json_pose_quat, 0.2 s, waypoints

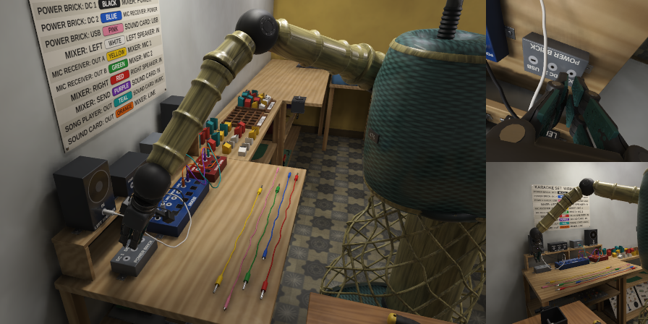R 914 101 118, 35 -24 -91, 40 91 -9, 10. Base. Camera 741 909 762, -14 -87 -46, -99 15 2
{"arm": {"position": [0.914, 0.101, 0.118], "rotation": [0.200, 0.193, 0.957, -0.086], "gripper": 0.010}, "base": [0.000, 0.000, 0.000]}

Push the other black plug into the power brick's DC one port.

{"arm": {"position": [0.914, 0.102, 0.111], "rotation": [0.205, 0.196, 0.956, -0.077], "gripper": 0.005}}
